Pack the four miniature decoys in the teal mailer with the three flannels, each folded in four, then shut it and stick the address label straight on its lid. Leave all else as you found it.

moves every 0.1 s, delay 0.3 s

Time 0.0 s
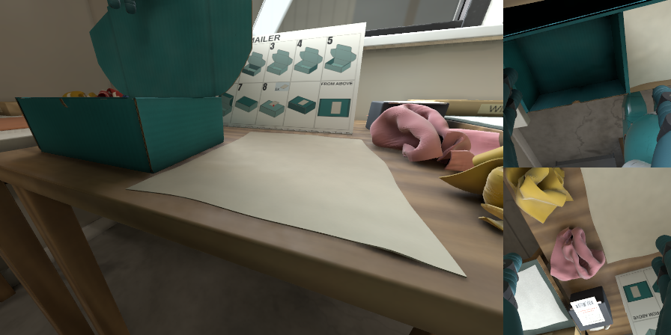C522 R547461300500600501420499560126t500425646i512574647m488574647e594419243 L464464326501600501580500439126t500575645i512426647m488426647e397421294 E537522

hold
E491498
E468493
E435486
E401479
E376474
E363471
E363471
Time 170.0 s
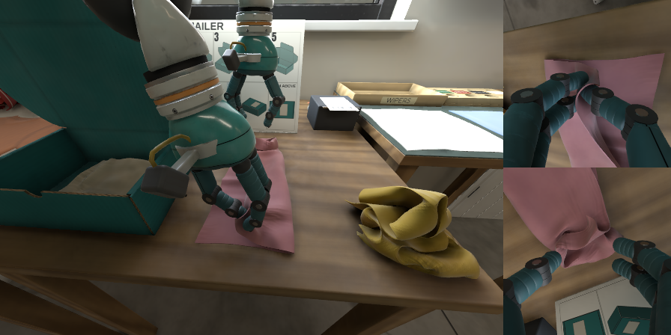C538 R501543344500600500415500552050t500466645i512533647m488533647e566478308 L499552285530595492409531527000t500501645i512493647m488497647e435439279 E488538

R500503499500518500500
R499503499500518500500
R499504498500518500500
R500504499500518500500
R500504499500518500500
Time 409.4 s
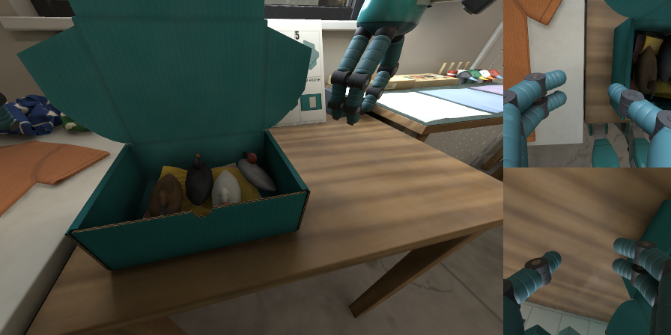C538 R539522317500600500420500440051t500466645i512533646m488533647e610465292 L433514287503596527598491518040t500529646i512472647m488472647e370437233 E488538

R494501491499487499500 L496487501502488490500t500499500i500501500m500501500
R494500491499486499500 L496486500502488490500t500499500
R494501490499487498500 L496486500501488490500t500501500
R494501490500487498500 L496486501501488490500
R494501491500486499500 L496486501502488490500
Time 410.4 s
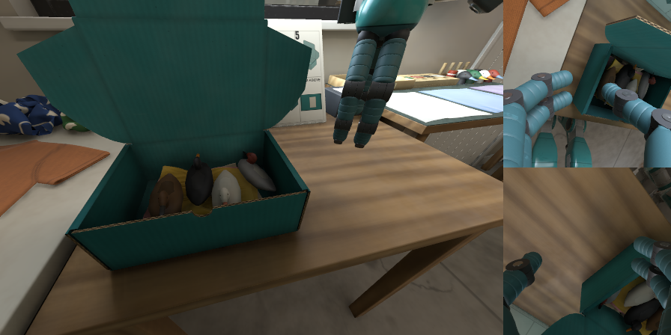C538 R534522308505600499454501411090t500446645i512553647m488553647e605467295 L430501288522591537576461552028t500523645i512478647m488478647e366436213 E488538

R493502492500489498500 L499489504498490489500
R493502493500490499500t500497500i500503500m500503500 L499490505497490488500t500496500i500505500m500505500
R493502493499491499500t500490500i500511500m500511500 L500491506496491488500m500506500
R492503493499491499500t500490500 L501491507495492488500t500496500i500506500
R491503494500492499500t500492500 L502492508494493487500t500496501i500504500m500504500
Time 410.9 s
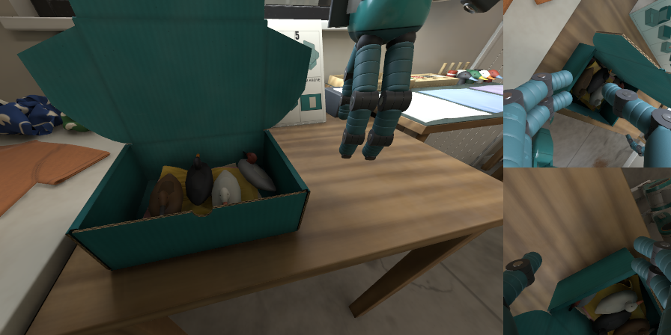C538 R530523303508600499475501403090t500446645i512553647m488553647e600468298 L429494290531586541554448566028t500523645i512478647m488478647e366436206 E488538

R491503495500493499500t500496500 L502493508493494487500t500495499i500504499m500504499
R492503496500494499500 L503494509493495488500t500497500i500502500m500502500
R492503496500495499500 L503494509492495488500
R492503496500495499500 L503495510492495487500
R491504496500495499500 L503496510492496487500
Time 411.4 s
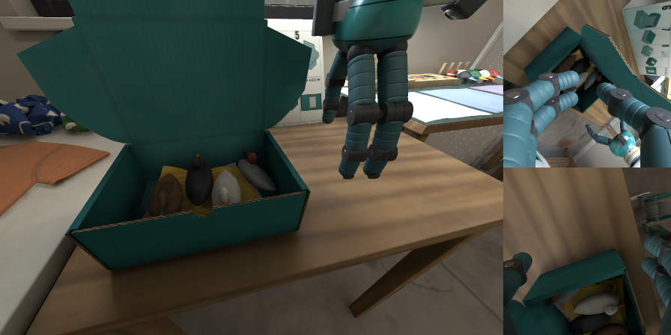C538 R526525299510600500491500400111t500435646i512563647m488563647e595470301 L430489293545581538531446578016t500517646i512484647m488484647e366436206 E488538

R491504497500496498500 L504496510492496487500
R492503497500496499500 L504496510491496488500e502499514
R492503497500496499500e490497504 L504496510491497488500
R492504496500496499500e489494505 L505496510492497487500
R491503496500496499500e489493505 L504497510492496487500
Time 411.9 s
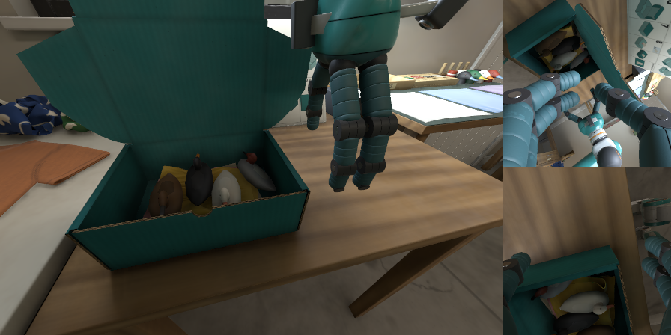C538 R521526298512599501500501400112t500434646i512563647m488563647e588472303 L432486298560574531512454588014t500516645i512485647m488485647e366437212 E488538

R491504496500496499500e489496504 L503497510492496488500
R492503497500496499500e489498504 L504496510492496488500
R492504497500496499500e489501503 L505497509491496487500
R492504497500496499500 L504497510491496487500
R491502497500496499500 L504496510492497488500
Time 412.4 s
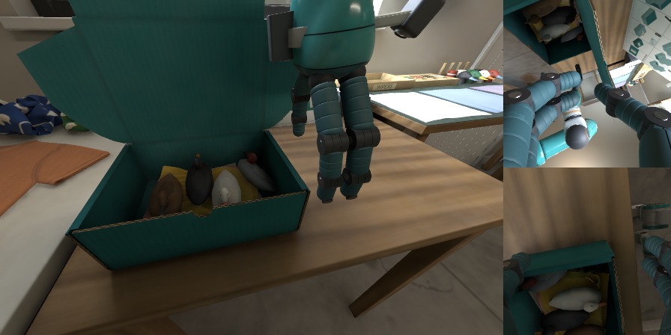C538 R517528296514599502508501400112t500434646i512563647m488563647e582470306 L434484304574563524497467594014t500516645i512485647m488485647e366438219 E488538

R491504496500496499500 L504498509492497488500
R492504497500496499500 L505496509492496487500
R493503497500496499500 L504497509492496488500
R493502497500497500500 L503497508493497490500
R495502498500497500500 L503498506495498492500
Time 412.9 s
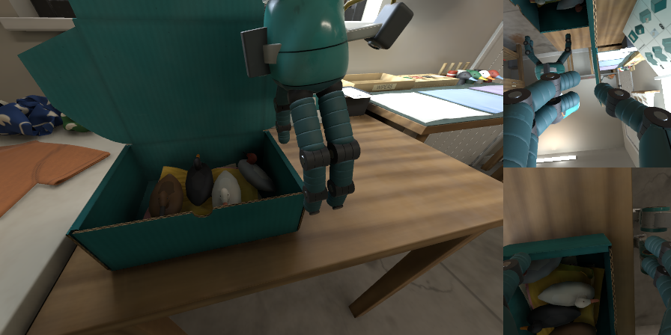C538 R512530294516599503515500401112t500434646i512563647m488563647e576472307 L437482309586548520486485598014t500516645i512485647m488485647e367441226 E488538

R497502499 L502499504497499495500
L501500502498499498500
R499500500
hold
hold
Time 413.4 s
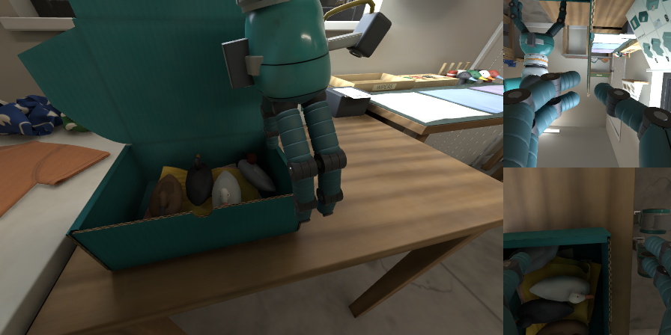C538 R509532293517599504521500402112t500434646i512563647m488563647e572473308 L439480312592535519480499598014t500516645i512485647m488485647e368444230 E488538

R500503500
R500507500
R500510500
R500512499
R500514499
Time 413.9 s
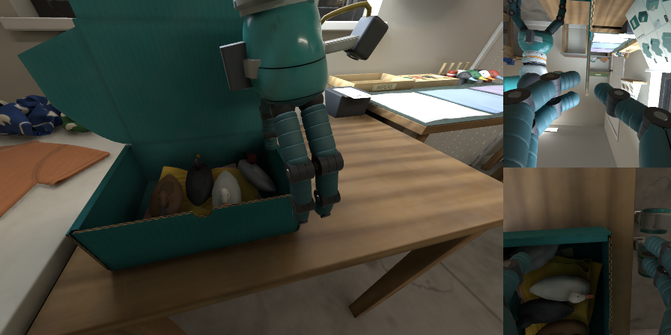C538 R509533293517599504521500402112t500434646i512563647m488563647e572473308 L439480312592535520479500598014t500516645i512485647m488485647e368444230 E488538

R500514500
R501513500
R500513500
R500514499
R500513500
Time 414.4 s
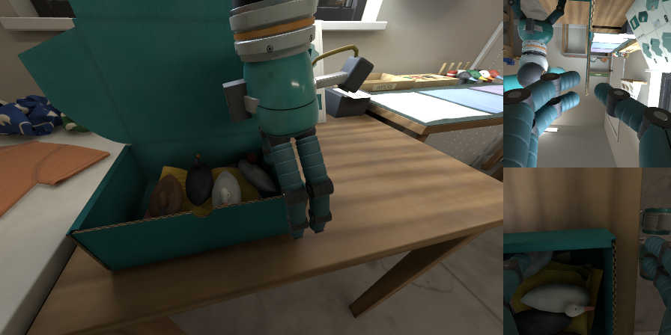C538 R509539293517598504521500402112t500434646i512563647m488563647e572477307 L439480312592535520479500598014t500516645i512485647m488485647e368444230 E488538

R500512500
R500511500
R500508500
R500505500
R500503500
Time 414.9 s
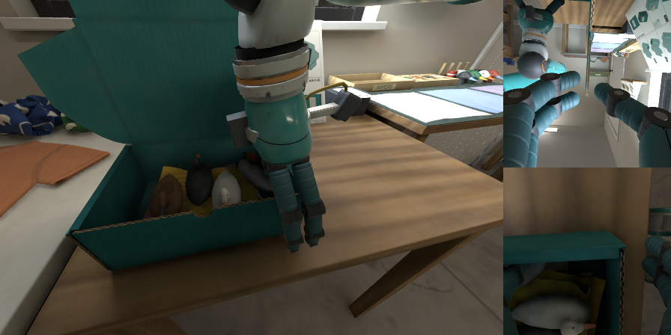C538 R509546292517598504521500402112t500434646i512563647m488563647e572481306 L439480312592535520479500598014t500516645i512485647m488485647e368444230 E488538

hold
hold
hold
R499500499t500501500
R498500499
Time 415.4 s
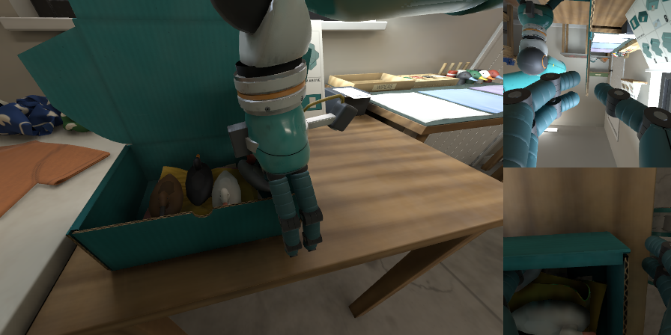C538 R509548292517598504521500402112t500434646i512563647m488563647e572482306 L439480312592535520479500598014t500516645i512485647m488485647e368444230 E488538

R497501499
R497501498
R497501498
R496500498
R496500498
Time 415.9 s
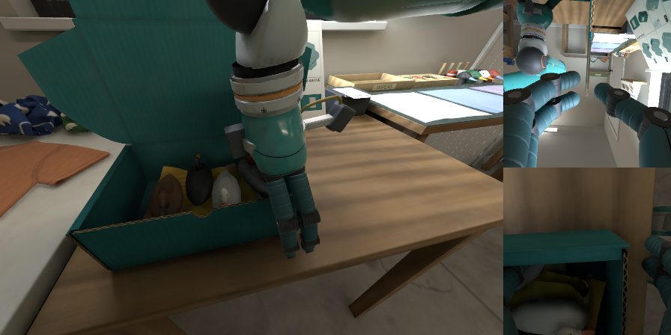C538 R508549292517598504521500402111t500435646i512563647m488563647e571482306 L439480312592535520479500598014t500516645i512485647m488485647e368444230 E488538

R496500498t500499500
R497501499
R497501499
R498500499
R498500499
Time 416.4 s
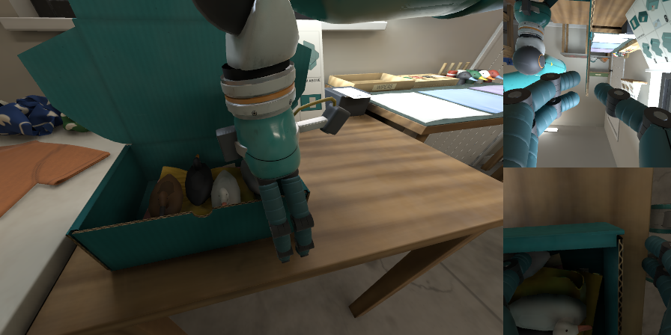C538 R507549291517598504520500402112t500435646i512563647m488563647e569483306 L439480312592535520479500598014t500516645i512485647m488485647e368444230 E488538

hold
hold
hold
Rt500501500
hold
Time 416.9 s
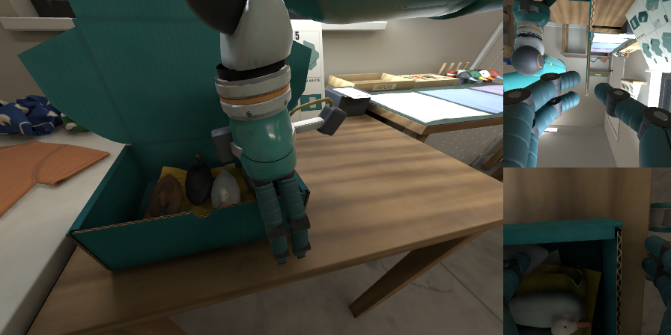C538 R506549290517598504520500402112t500434646i512563647m488563647e568483306 L439480312592535520479500598014t500516645i512485647m488485647e368444230 E488538

hold
hold
hold
hold
hold
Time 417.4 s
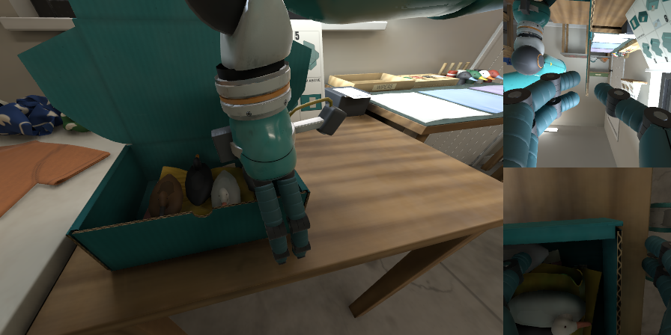C538 R506549291517598504521500402111t500435646i512563647m488563647e568483306 L439480312592535520479500598014t500516645i512485647m488485647e368444230 E488538

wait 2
R500497500
R501494501
R503492505
R505494509
R506497511
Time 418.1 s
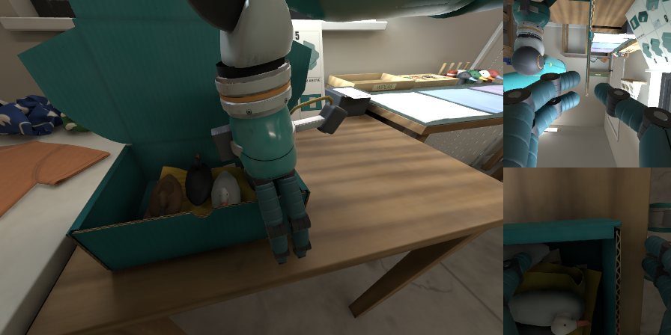C538 R506548290517599504521500402111t500435646i512563647m488563647e568483306 L439480312592535520479500598014t500516645i512485647m488485647e368444230 E488538

R506501512
R503504509
R501506504
R500506501
R500504500
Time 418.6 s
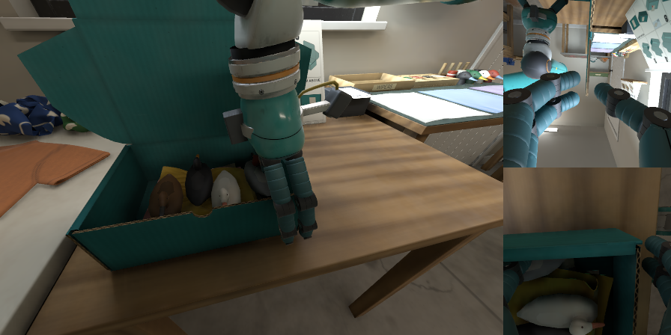C538 R508546296517598504521500402111t500435646i512563647m488563647e571481306 L439480312592535520479500598014t500516645i512485647m488485647e368444230 E488538

R499502500
hold
R498501499
R497501499
R496500499
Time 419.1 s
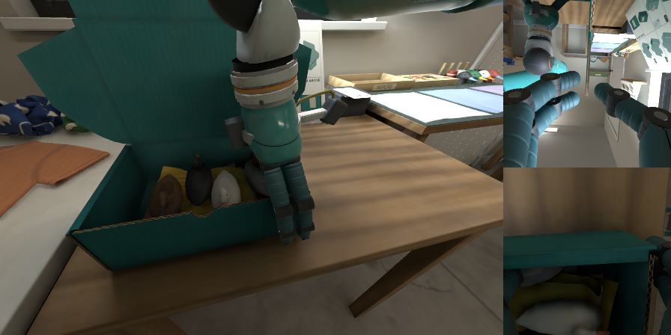C538 R508548296517598504521500402111t500435646i512563647m488563647e572482306 L439480312592535520479500598014t500516645i512485647m488485647e368444230 E488538

R496500499
R496500499
R497500499
R497501499
Rt500499500
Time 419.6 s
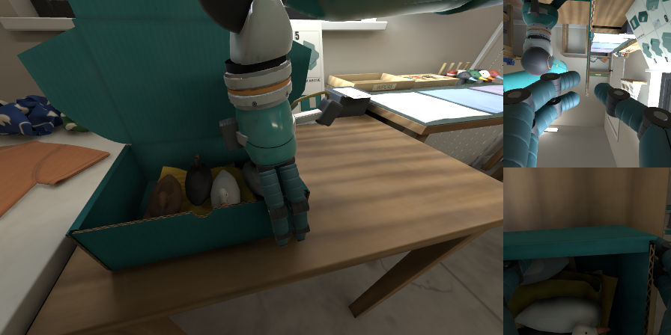C538 R507548296517598504520500402111t500435645i512563647m488563647e570482306 L439480312592535520479500598014t500516645i512485647m488485647e367444230 E488538

hold
hold
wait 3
R501498500
R502497501t500501500
R505497501t500501500
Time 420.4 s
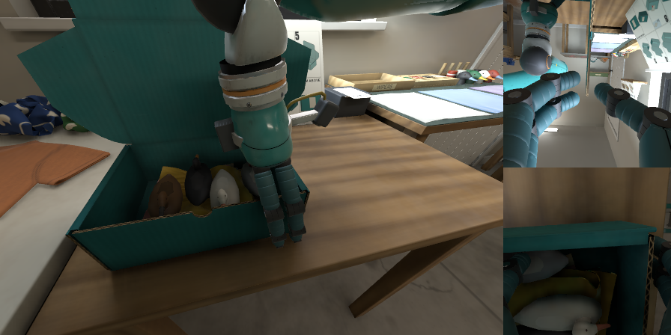C538 R506548295517598504520501402112t500434645i512563647m488563647e569482306 L439480312592535520479500598014t500516645i512485647m488485647e367444230 E488538

R507498501
R506501500
R504503500
R502504501
R500505501
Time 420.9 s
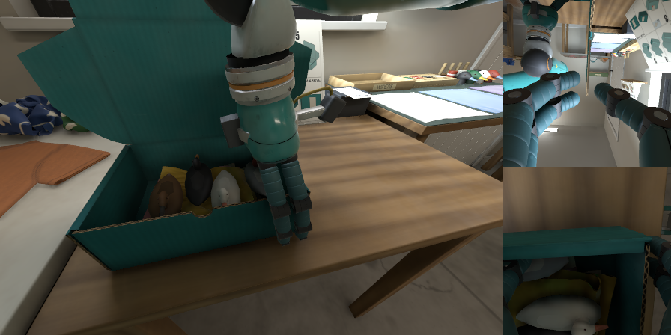C538 R508547296517598504521500402111t500435645i512563647m488563647e571481306 L439480312592535520479500598014t500516645i512485647m488485647e368444230 E488538

R499504500
R498502499
R497502499
R496502499
R496502499
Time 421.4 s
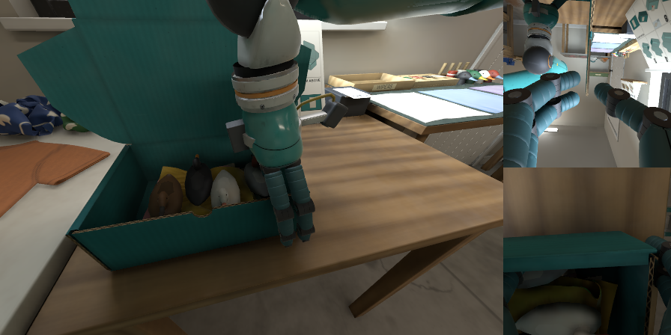C538 R509549296517598504520500402112t500435645i512563647m488563647e572482306 L439480312592535520479500598014t500516645i512485647m488485647e368444230 E488538

R496502499
R496502499
R496502499
hold
hold
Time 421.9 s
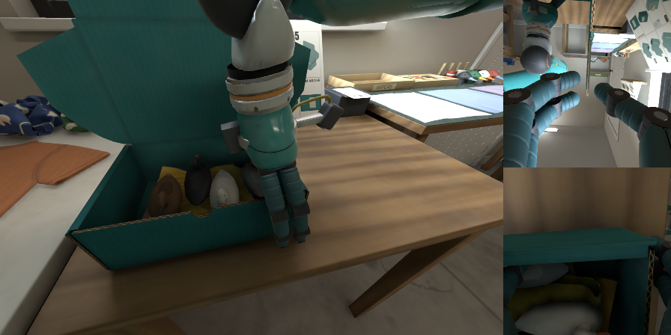C538 R507549296517598505520501402112t500435645i512563647m488563647e570483306 L439480312592535520479500598014t500516645i512485647m488485647e367444230 E488538

hold
R499499499
R500495499
R501490500t500500501
R502487500t500503500i500497500m500497500
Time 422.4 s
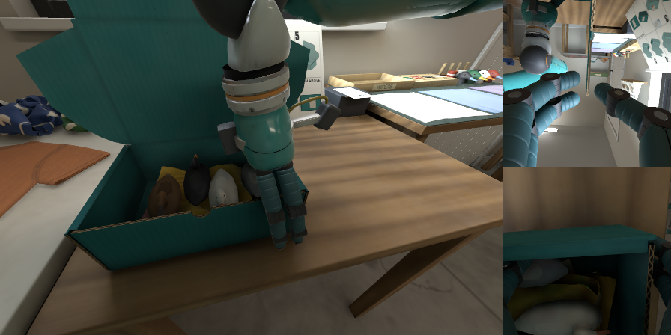C538 R506549295517598505520501402112t500435645i512563647m488563647e569483306 L439480312592535520479500598014t500516645i512485647m488485647e367444230 E488538

R502485499t500506501i500496501m500496501
R501483499t500503500i500498500m500497500
R500477500t500505501i500496501m500495501
R502471500t500511501i500491501m500491501
R508471503499500503500t500504499i500494499m500495499
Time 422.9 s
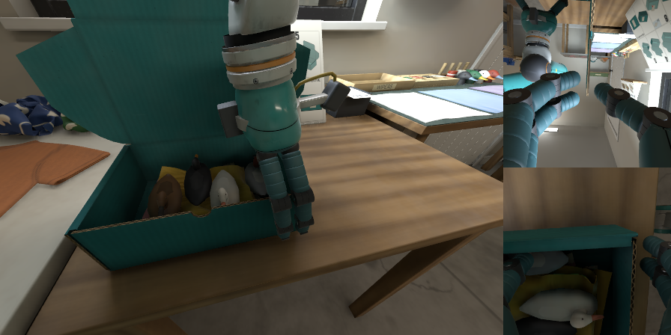C538 R507543295517599504521500402106t500439646i512561647m488561647e570480307 L439480312592535520479500598014t500516645i512485647m488485647e367444230 E488538

R514474507498500507500t500506499i500493499
R521480511497500511500t500498499i500498499m500498499
R525486513497500514500t500500499i500497500m500497500
R528490514497500515500t500501500
R528491515496500516500i500497500m500497500
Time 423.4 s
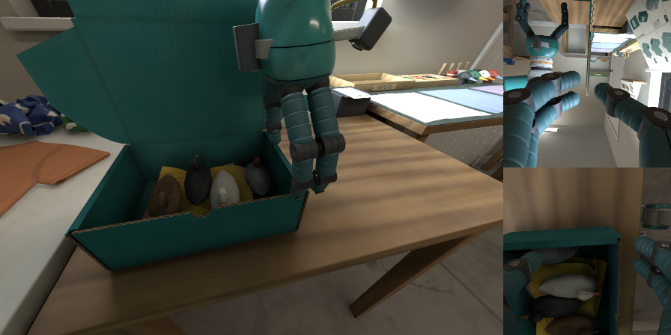C538 R511529297510600502521500402090t500446646i512552647m488554646e577472307 L439480312592535520479500598014t500516645i512485647m488485647e368444230 E488538

R525492516496500516500t500511500i500491500m500491500
R521493516496500516500t500506500i500496500m500495500
R517494517496500516500t500503500i500495500m500495500
R513494518496500516500t500500499i500497500m500497500
R509494518497500516500t500501500
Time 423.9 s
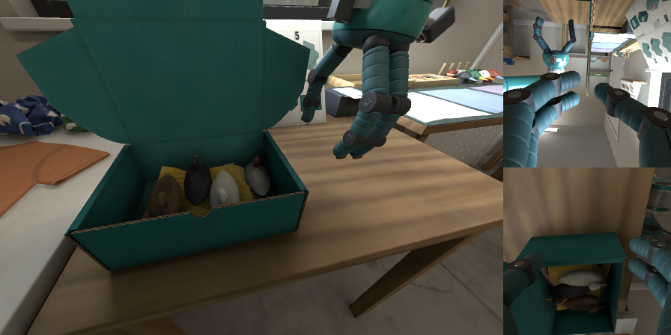C538 R524523305481598496521500402079t500451646i512547647m488548647e606467294 L439480312592535520479500598014t500516645i512485647m488485647e367444230 E488538

R506494519497500516500t500502500
R504495519497500516500t500500501e510500489
R503496519496500516500t500505500i500495500m500495500
R503496519496500516500t500502500i500499500m500499500
R502495519497500516500t500504500i500497500m500497500
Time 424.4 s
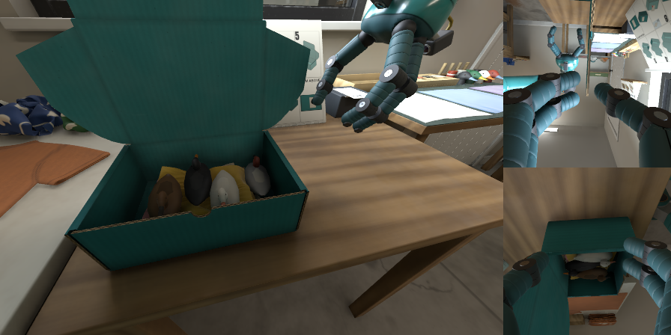C538 R530520314454588490521500402073t500453645i512543647m488544647e620465282 L439480312592535520479500598014t500516645i512485647m488485647e367444230 E488538

R502496518497500515500t500500499i500502500m500502500
R502496516498500513500t500499500
R502497512498500510500t500499500
R501499507498500507500m500501500
R500500503
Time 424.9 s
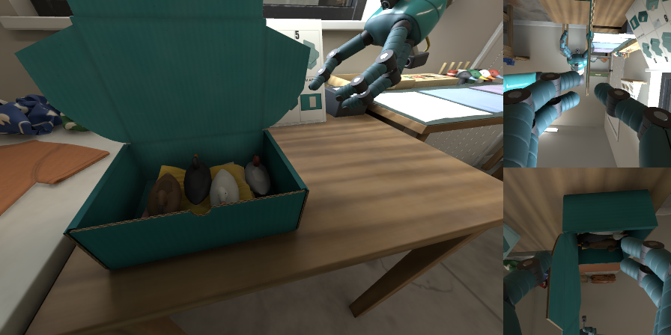C538 R531517324431571485521500402068t500457645i512541647m488542647e622469279 L439480313592535520479500598014t500516645i512485647m488485647e367444230 E488538

R500500501
hold
hold
L506501501
L512501503
L518502504
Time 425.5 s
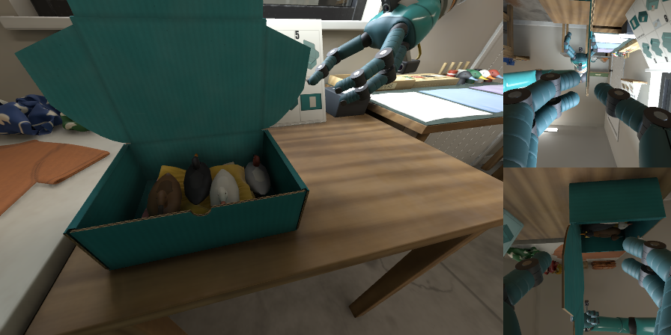C538 R531516327425564484521500402070t500456645i512542647m488543647e622473279 L439480312592535520479500598014t500516645i512485647m488485647e367444230 E488538

L521503505
L523503505
L522502505e505497511
L519501504
L515500504501500500500
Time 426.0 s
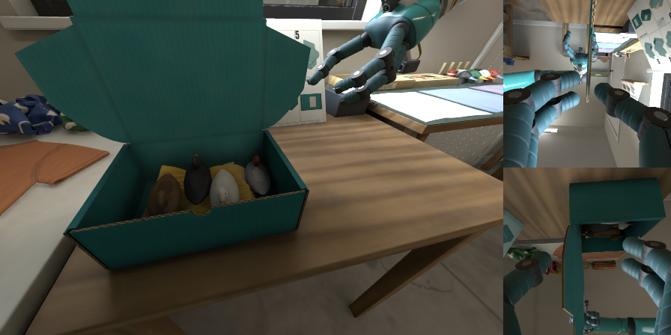C538 R531516327425564484521500402070t500456645i512542647m488543647e622473279 L446481314592535520479500598014t500516645i512485647m488485647e368445233 E488538

L509501501508500501500
L503500499515500503500
L500500498518500504500
L500500498518500504500
L500501498517500504500
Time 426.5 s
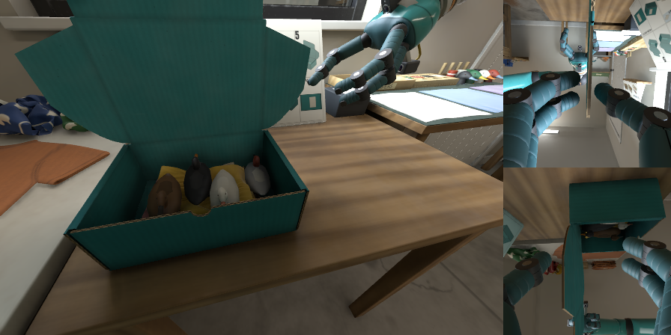C538 R531516327425564484521500402070t500456645i512542647m488543647e622473279 L455481316592534521479495598014t500516645i512485647m488485647e370445237 E488538

L500500499517500504500
L501500499516500503500
L500500498515500503500
L500501498515500503500
L501501498514500503500
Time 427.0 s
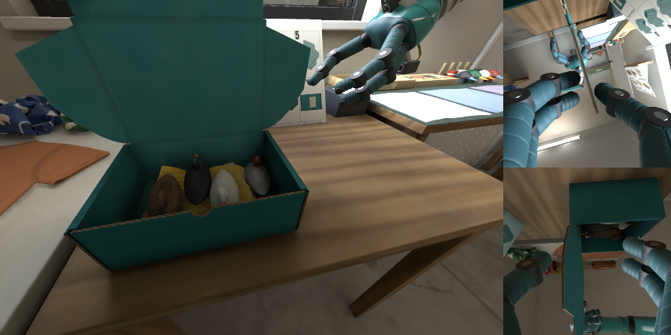C538 R531516327425564484521500402070t500456645i512542647m488543647e622473278 L455481315589532532481463591014t500516645i512485647m488485647e368447232 E488538

L501501495515500503500
L501501493516500504500
L502502491517500504500
L502503491517501504500
L502504491518501504500
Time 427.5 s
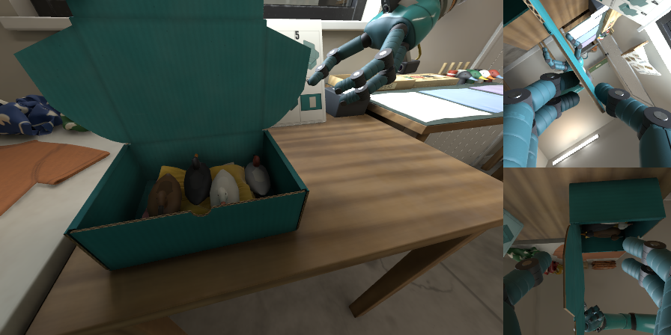C538 R531516327425564484521500402070t500456645i512542647m488543647e622473278 L455482314587527541483438577014t500516645i512485647m488485647e366450228 E488538

L502505492519500504500i500501499
L503506492518500503500
L503506492518500503500t500496499
L503507493519500504500
L502508494518500504500t500494499e499524491
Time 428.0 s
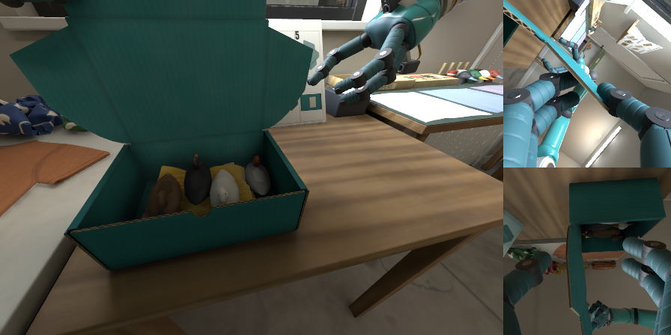C538 R531516327425564484521500402070t500456645i512542647m488543647e622473279 L456483310586519548489416553017t500519646i512484647m488485647e363457222 E488538

L502508496516500504500t500493498
L502507497513500503500i500503500
L501505499t500491497
L500504501503500501500t500491497
Lt500490497
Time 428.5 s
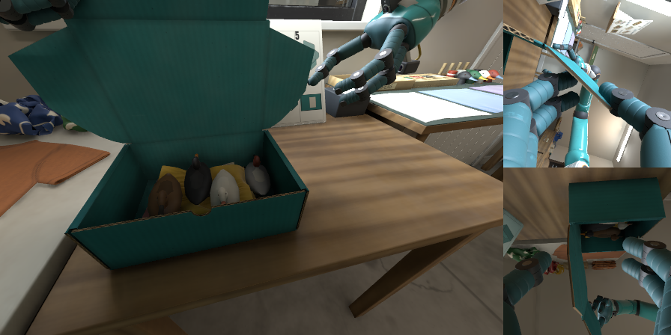C538 R531516327425564484521500402070t500456645i512542647m488543647e622473279 L457485306585508552495403524019t500520647i512484646m488485647e363469216 E488538

L500503502500500500500t500489496i500503499
hold
L501502499502500500500t500488496
L502501496506500501500
L502503495511500502500t500488496i500504499
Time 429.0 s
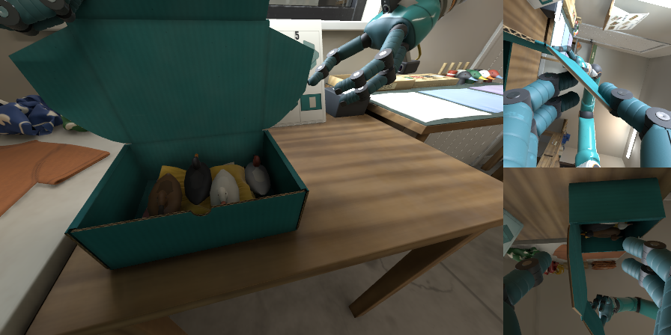C538 R531516327425564484521500402070t500456645i512542647m488543647e622473279 L457486305585506553497401517018t500519646i512484647m488485647e363472215 E488538

L502505496515500503500
L502506496516500503500i500507499
L501507497517501503500
L501508497517501503500t500490496i500508499
L501508497517500503500i500509498
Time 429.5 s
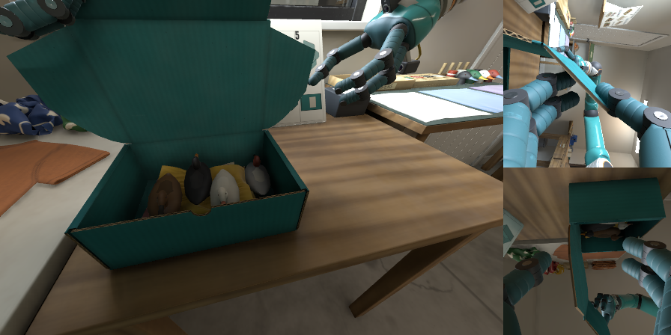C538 R531516327425564484521500402070t500456645i512542647m488543647e622473279 L457487303585501553500400503016t500517646i512482647m488485647e363478212 E488538

L501508497517500503500i500509498
L501508498516501504500
L501508499516501504500i500510497
L501508499517500503500
L501508499516500503500i500510497
